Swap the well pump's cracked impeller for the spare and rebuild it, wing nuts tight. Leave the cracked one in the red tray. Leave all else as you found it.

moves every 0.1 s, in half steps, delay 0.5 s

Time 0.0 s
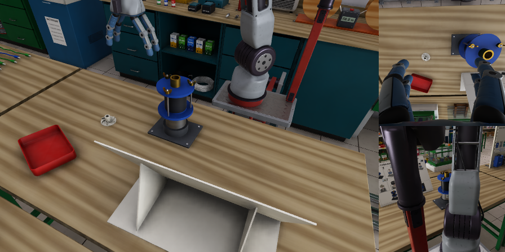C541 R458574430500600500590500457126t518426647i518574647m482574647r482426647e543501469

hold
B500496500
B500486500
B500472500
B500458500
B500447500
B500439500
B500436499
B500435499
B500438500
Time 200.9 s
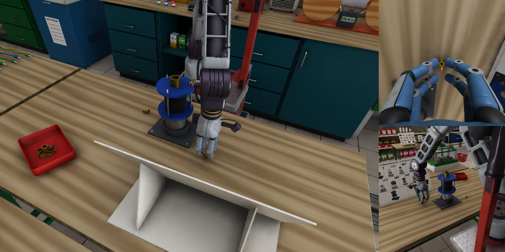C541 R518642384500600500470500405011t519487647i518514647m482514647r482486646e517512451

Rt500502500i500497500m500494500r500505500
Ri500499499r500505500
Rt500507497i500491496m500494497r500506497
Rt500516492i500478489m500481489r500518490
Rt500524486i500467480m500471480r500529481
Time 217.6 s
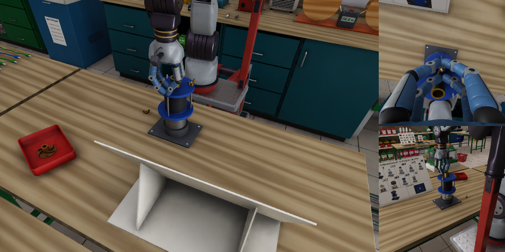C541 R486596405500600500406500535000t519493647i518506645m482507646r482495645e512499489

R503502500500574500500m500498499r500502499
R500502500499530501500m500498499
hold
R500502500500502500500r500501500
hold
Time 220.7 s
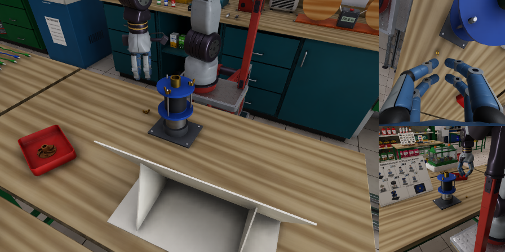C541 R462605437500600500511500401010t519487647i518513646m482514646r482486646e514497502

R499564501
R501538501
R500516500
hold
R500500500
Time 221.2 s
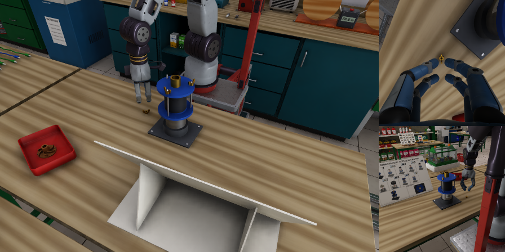C541 R459633441500600500524500403011t519487647i518513646m482514646r482486646e502500489

hold
R500508500
R500520500
R500528500
R500528500r500499500
R500520500t500504500i500497500m500497500r500503500
R500512500t500505500i500495500m500496500r500504500
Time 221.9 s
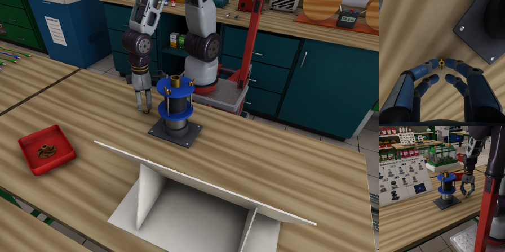C541 R459640441500600500524500403011t519487647i518513646m482514646r482486646e497502483

Rt500505500m500495500
Rt500505500i500495500m500495500r500504500
Rt500505500i500495500m500495500r500504500
R499500499t500499500i500500499m500495500r500504500
Rt500499499i500500499r500504500
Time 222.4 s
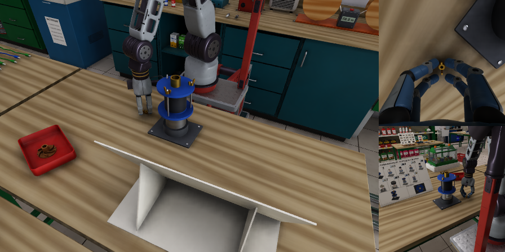C541 R459646441500600500524500403009t519488647i518513646m482513646r482486646e493503479

Rt500507497i500490496m500493497r500507497
Rt500518492i500478489m500480488r500519489
Rt500524487i500467480m500470479r500530480
R499500501t500525485i500465477m500468478r500531479
Rm500469479
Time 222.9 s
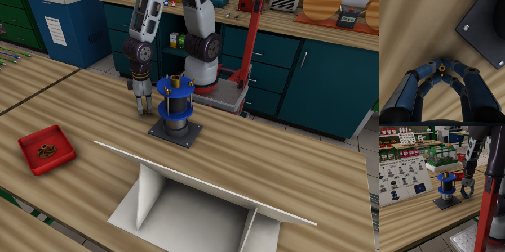C541 R459646441500600500524500403001t519493647i518509647m482507647r482492646e492504478

hold
hold
hold
R500498500
R500492500
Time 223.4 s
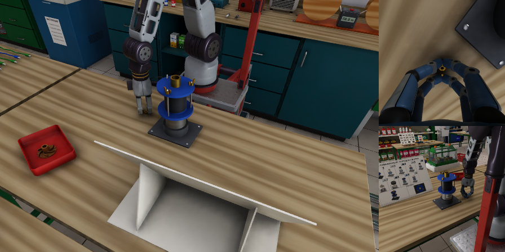C541 R459646441500600500524500403000t519495646i518508646m482504645r482495645e492504478

R500482500500502500500
R500468500500516500500
R501456499500532500500
R501434499500544500500
R504412498500548500500
R510388495500550500500
R517376494500552500500
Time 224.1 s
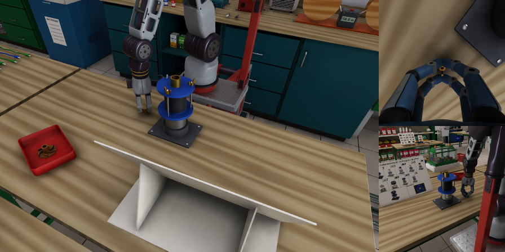C541 R459644441500600500522500403000t519495646i518508646m482504645r482495645e493503480

R525372490500552500500
R535374486501552499500
R547380478500550497500
R560390473500550497500
R567418472501550499500
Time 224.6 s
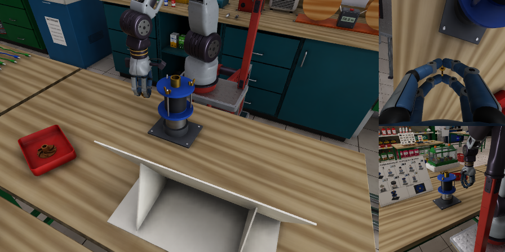C541 R460622440500600500482500402000t519495646i518508646m482504645r482495645e506499493

R564448472501550499500
R550484478500548500500
R532508486499542499500
R515516492499526499500
hold
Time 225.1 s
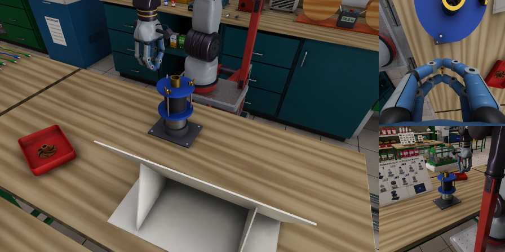C541 R472591436500600500441500420000t519495646i518508646m482504645r482495645e520498510

hold
hold
R505502494
R511504485
R513508482
